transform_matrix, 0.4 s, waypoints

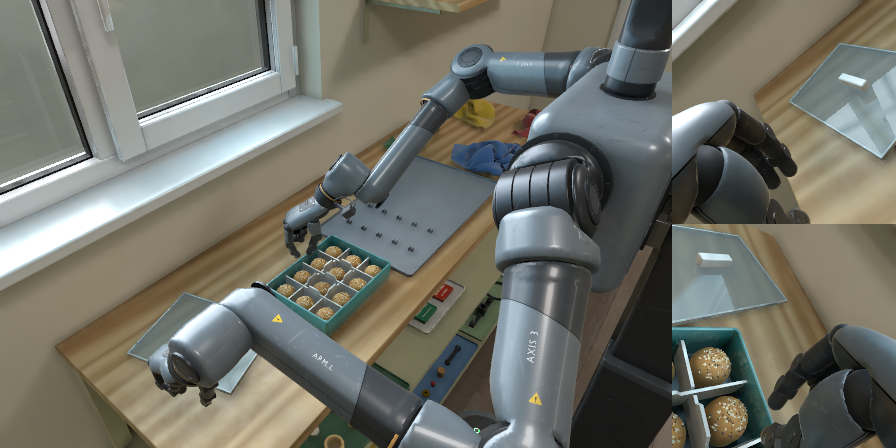R 571 123 89, 1 0 -100, 73 68 1, 4, tips 17 32 124, 25 61 125, 6 44 75, -13 40 67. L 399 540 168, 0 0 -100, -100 0 0, 29, tips 17 -24 123, 26 -70 125, 6 -70 124, -13 -40 67. Base. Camera -57 740 801, 52 -62 -59, -77 -64 -1
right matrix: -0.682 0.731 0.007 0.571 0.731 0.682 0.004 0.123 -0.002 0.008 -1.000 0.089; gripper: 0.004; thumb: 0.017 0.032 0.124; index: 0.025 0.061 0.125; middle: 0.006 0.044 0.075; ring: -0.013 0.040 0.067
left matrix: 0.000 -1.000 0.000 0.399 -1.000 0.000 0.000 0.540 0.000 0.000 -1.000 0.168; gripper: 0.029; thumb: 0.017 -0.024 0.123; index: 0.026 -0.070 0.125; middle: 0.006 -0.070 0.124; ring: -0.013 -0.040 0.067
base: 0.000 0.000 0.000

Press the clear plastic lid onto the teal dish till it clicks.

right matrix: -0.669 0.743 0.006 0.571 0.743 0.669 0.001 0.119 -0.004 0.005 -1.000 0.102; ring: -0.013 0.040 0.066
left matrix: 0.035 -0.999 -0.001 0.408 -0.999 -0.035 0.000 0.533 0.000 0.001 -1.000 0.169; index: 0.026 -0.070 0.124; middle: 0.006 -0.069 0.124
